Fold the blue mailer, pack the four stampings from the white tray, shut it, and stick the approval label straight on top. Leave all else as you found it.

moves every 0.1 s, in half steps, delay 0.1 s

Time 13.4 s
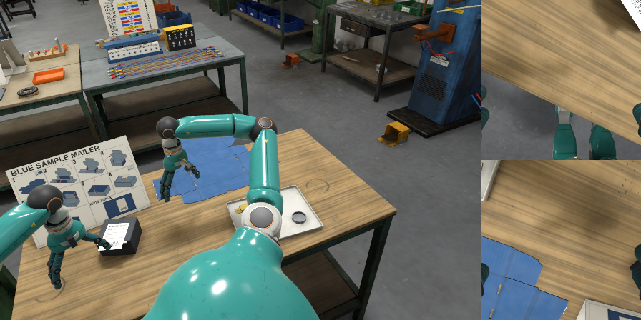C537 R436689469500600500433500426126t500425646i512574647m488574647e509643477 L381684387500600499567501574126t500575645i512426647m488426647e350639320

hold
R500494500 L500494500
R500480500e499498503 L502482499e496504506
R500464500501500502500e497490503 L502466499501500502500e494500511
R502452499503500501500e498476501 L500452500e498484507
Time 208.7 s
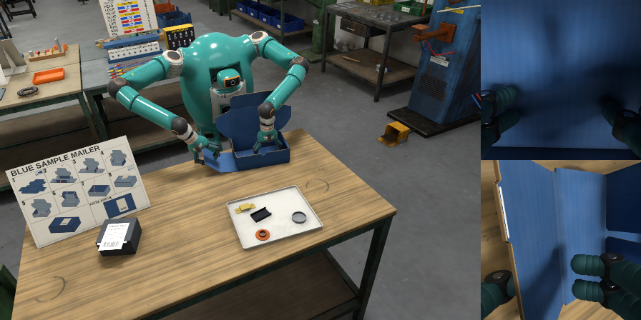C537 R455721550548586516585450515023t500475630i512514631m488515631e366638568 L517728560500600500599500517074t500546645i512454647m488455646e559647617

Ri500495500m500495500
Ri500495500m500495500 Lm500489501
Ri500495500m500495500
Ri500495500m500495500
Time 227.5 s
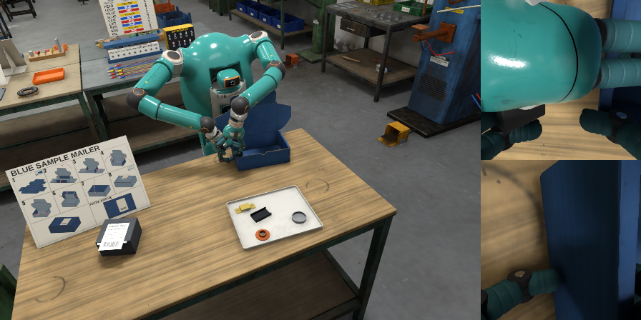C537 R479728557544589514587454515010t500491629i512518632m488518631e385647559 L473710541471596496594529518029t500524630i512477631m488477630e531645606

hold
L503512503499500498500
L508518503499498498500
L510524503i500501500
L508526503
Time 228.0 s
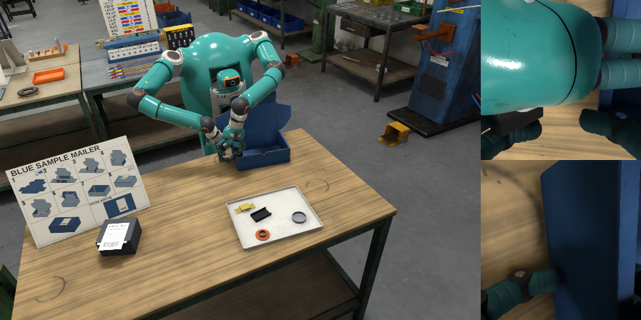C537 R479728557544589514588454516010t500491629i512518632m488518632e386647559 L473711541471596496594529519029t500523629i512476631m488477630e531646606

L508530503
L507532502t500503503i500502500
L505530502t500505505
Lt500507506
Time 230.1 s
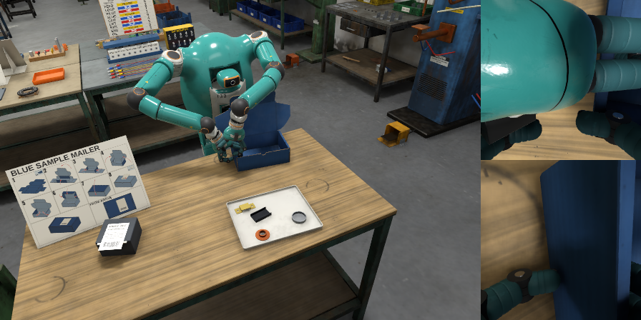C537 R479728557543589514588455516010t500491628i512518632m488518632e386647559 L474712541473596495594527520026t500521627i512478630m488477630e530647606

Rt500497500i500504500m500504500
Rt500495500i500505500m500505500 Li500499500
Rt500490500i500503499m500503499 Li500499501
Rt500491501i500500499m500500499 Lt500520510
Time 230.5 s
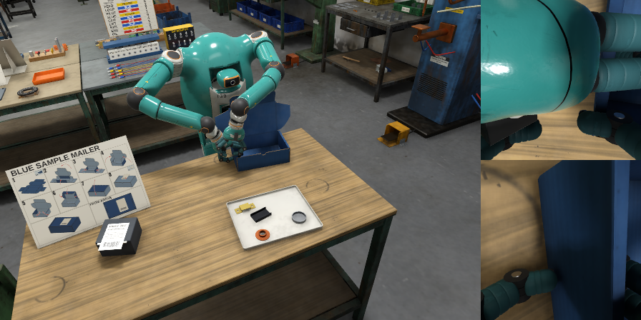C537 R479728557543589515588455516017t500488629i512521632m488521632e386647559 L474712541473596495594527519027t500521627i512478630m488477630e530647606

Ri500499499
Rt500497501 Lt500520511
Rt500498500
hold
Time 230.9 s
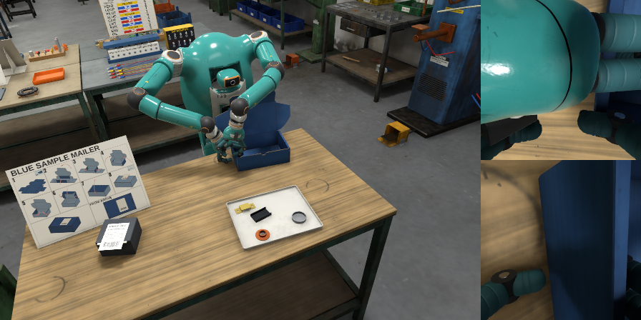C537 R479728557543589515588455516026t500479630i512522631m488522631e386647559 L474712541473596495594527519028t500522628i512477631m488477630e530646606

hold
Lt500520510
hold
hold
Lt500521510
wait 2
R502502495
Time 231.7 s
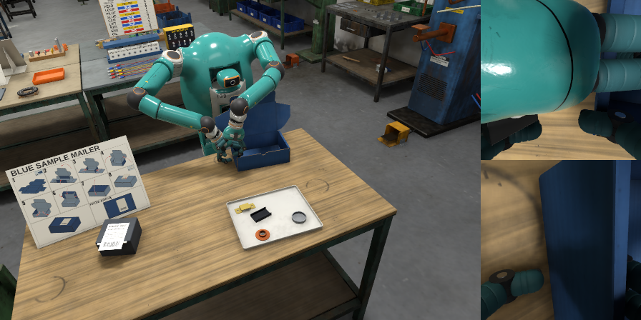C537 R479728557543589514588455516027t500478629i512522631m488522631e386647559 L474712541474596495594527519028t500523628i512477631m488477630e530646606

Lt500522510
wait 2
L505524502
L510500505e523498504
L534474515e556480511
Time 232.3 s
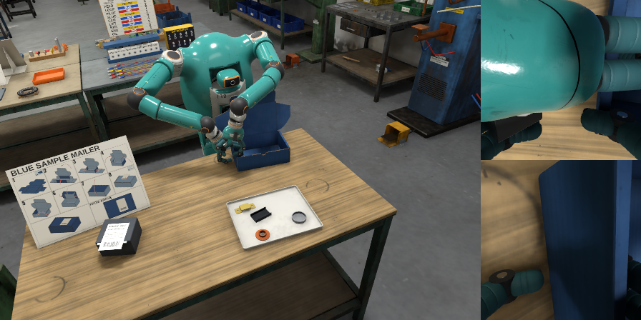C537 R479728557544589514588455516027t500478629i512522631m488522631e386647559 L473711541473596496594527519032t500527632i512478631m488477630e530646606

L563452530t500516505
L587452544499502503500t500499500
Rm500499499 L604470548t500486495
L613492549502502499500t500483493e603488551
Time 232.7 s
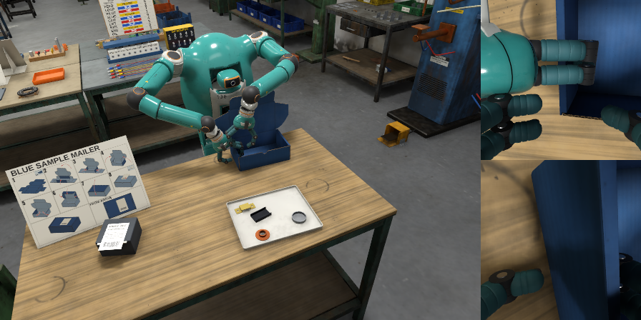C537 R480727556543589514588455516027t500478629i512522631m488522631e386646559 L488701548473596495594528519047t500542638i512477631m488477630e545640609

L617502547503500497500t500487494
L617506547502500495500t500492496
L607506545503500497500t500495497
L565508529504500499500
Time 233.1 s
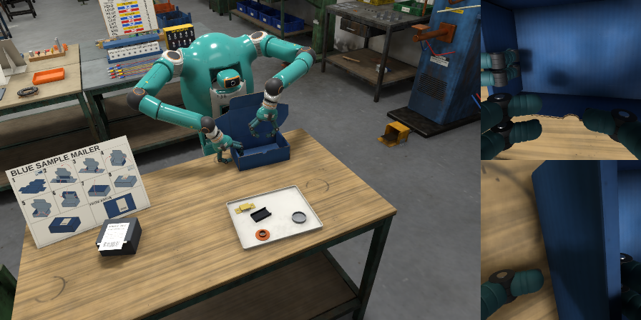C537 R479727556543589515588455516027t500478629i512522631m488522631e386646559 L513700558475597495595525519031t500525631i512477631m488477630e567638622

L521508509t500499499
hold
hold
hold
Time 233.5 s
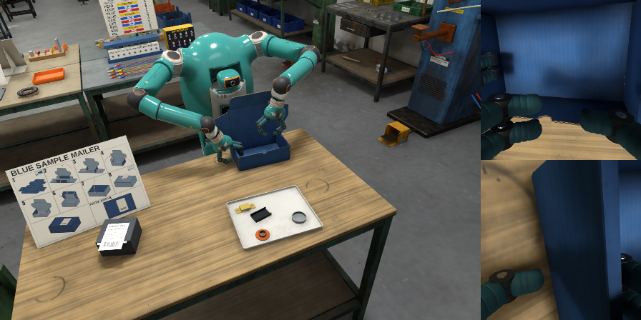C537 R479727556543589515588455516027t500478629i512522631m488521630e386646559 L519700560476597496595525519029t500524630i512477631m488477630e572638626

hold
L500506500
L500508500
hold
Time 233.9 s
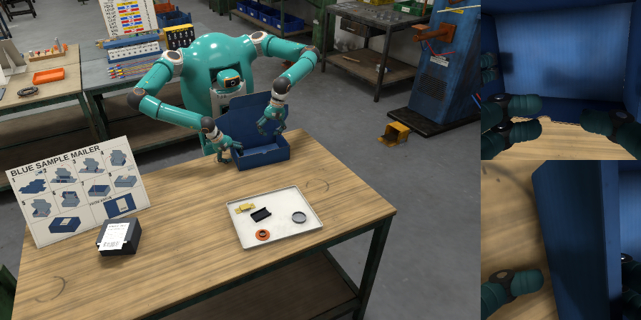C537 R479728556543589515588455516027t500478629i512522631m488521630e386647559 L519701560476597496595524519029t500524630i512477631m488477630e572638626

hold
hold
R500484500498496511500t500499500i500501500m500501500 L507504508501500502500
R503462501494490524500 L517506517502498506500
R504434500492488531500e551440487 L529506525504496511500e526502529
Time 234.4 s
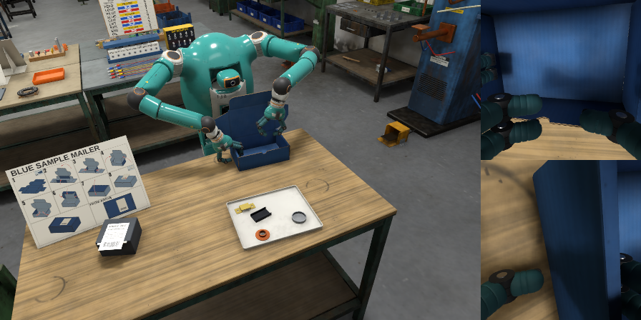C537 R479726556540590515589458517027t500478629i512522631m488521630e387645558 L519701561475597497595525519029t500524630i512477631m488477630e573638627

R507418502495488532500e554434490 L535508529505494513500
R526420501501492513500e538454494 L533514530504496511500
R544438502505496492500 L527526526506496510500
R539474502508498486500 L514530514
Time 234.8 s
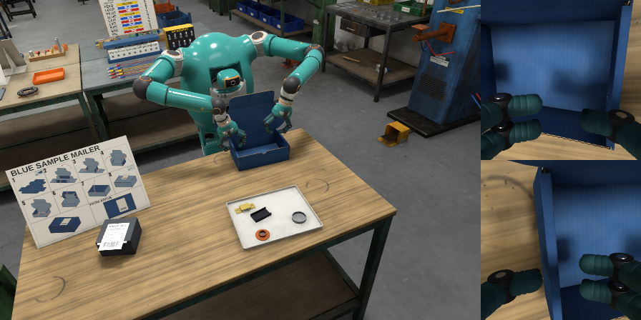C537 R482710557523596514593474526029t500477629i512522631m488522631e397633556 L526703567468595498592532523029t500524630i512477631m488477630e579640634

R525504499505500490500 L503524503
R511514500502500495500 L500516500
R504506500501500497500 L500506500
hold
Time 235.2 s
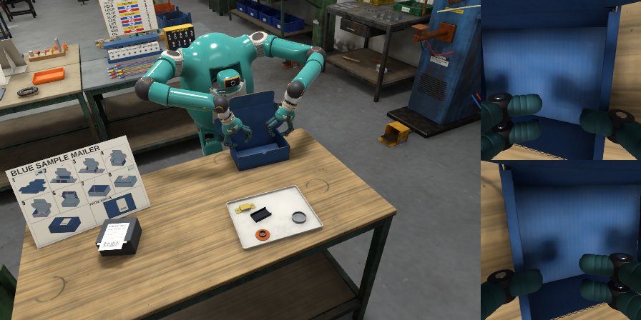C537 R488708557530594517591467526029t500477629i512522631m488522631e398635556 L528708569465594500591534525029t500524630i512477631m488477630e581643636

R500502500
hold
hold
R499502503 L500500500
R500500504 L499498498
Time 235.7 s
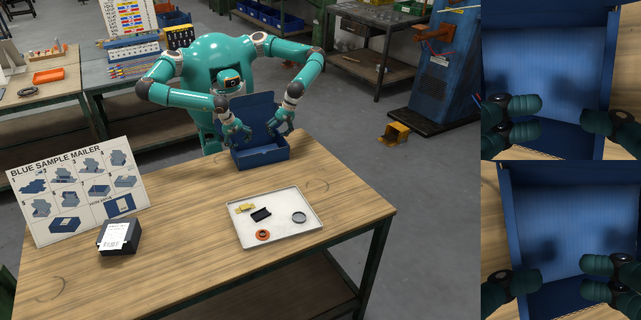C537 R488708557530594518591466525029t500477629i512522631m488522631e398635556 L528708569465594500591534525029t500524630i512477631m488477630e581643636

R499500503
L500500500
hold
hold
R497508499 L501510502
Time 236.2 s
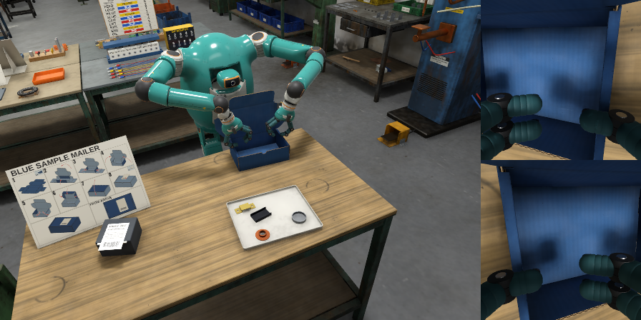C537 R488708557530594518591466525029t500477629i512522631m488522631e398635556 L528707569465594500591534525029t500524630i512477631m488477630e581643636

R496518500500498500500 L501518502500498500500
R497524499 L501522502
R497522499 L500522500
R498522501 L502522499
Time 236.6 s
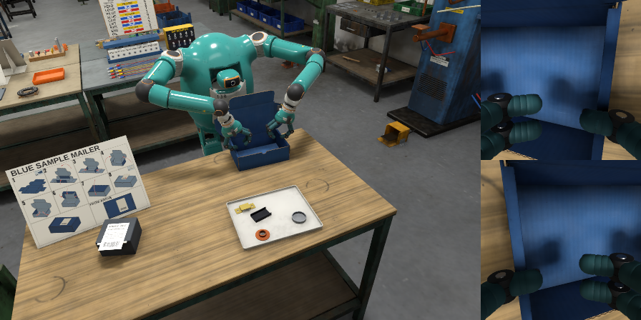C537 R487711557530594518590466526028t500477629i512522631m488522631e398637556 L528711569465594499591534526029t500523629i512477631m488477630e581644636

R498526501 L503526501
R498528501t500497503 L502528499
R500528500t500495505 L500528500t500504504
Rt500493507
